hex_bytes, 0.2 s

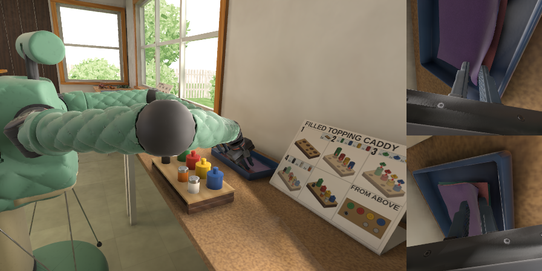R 224 415 950, 51 82 26, -73 57 -39, 17. L 130 415 1128, 51 82 27, -73 57 -37, 17. Base. Camera 1235, 1 29 96, 100 -5 0

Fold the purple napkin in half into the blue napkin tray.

8017F978B800800800D887FE7F7791800800800D88800800800
